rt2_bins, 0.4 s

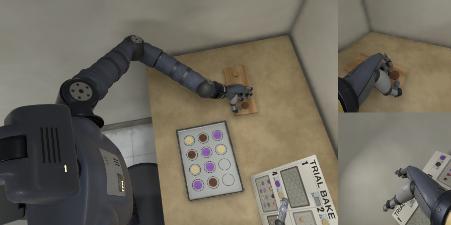R 556 -246 370, 81 56 17, 55 -83 11, 96, tips 15 -12 123, 21 106 124, 4 106 125, -13 107 122, -28 104 102. L 629 202 37, 31 -51 -81, -86 -52 0, 30, tips 16 -15 107, 16 -78 107, 6 -43 74, -10 -40 66, -22 -39 60. Camera 320 -185 1091, -1 40 -92, 95 -27 -12

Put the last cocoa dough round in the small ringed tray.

0 128 128 128 128 128 128 0 128 128 128 128 128 128 128 128 128 128 128 128 128 128 128 132 127 121 128 128 128 191 128 125 127 128 132 128 128 128 128 128 128 128 128 128 128
